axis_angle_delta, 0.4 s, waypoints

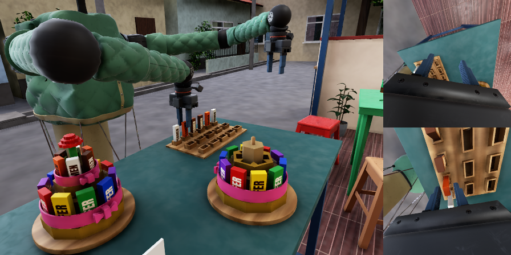R 495 99 81, -1 -1 -100, 100 -4 -1, 32. L 748 424 267, 0 0 -100, 85 -53 0, 62. Base. Camera 1057 -616 391, -56 76 -34, 81 58 -4

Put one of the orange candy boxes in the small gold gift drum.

right position: 0.0 0.1 0.0; rotation: 0.45 -0.90 0.01 0.4; gripper: 0.9
left position: 0.0 0.0 0.0; rotation: 0.57 -0.82 0.09 0.1
base: 0.0 0.0 0.0
